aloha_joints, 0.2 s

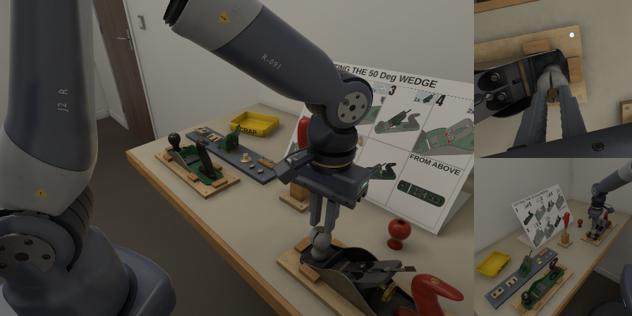R joints 53 30 97 0 53 -32, 305 -325 101, 0 0 -100, 36 93 0, 16. Torso joints 524. Base. Camera -90 -360 464, 77 37 -51, 40 -92 -7
[0.927, 0.521, 1.691, 0.007, 0.929, -0.558, 0.15, 0.524, 0.000, 0.000, 0.000]

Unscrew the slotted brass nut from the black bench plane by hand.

[0.927, 0.531, 1.695, 0.007, 0.914, -0.558, 0.15, 0.524, 0.000, 0.000, 0.000]
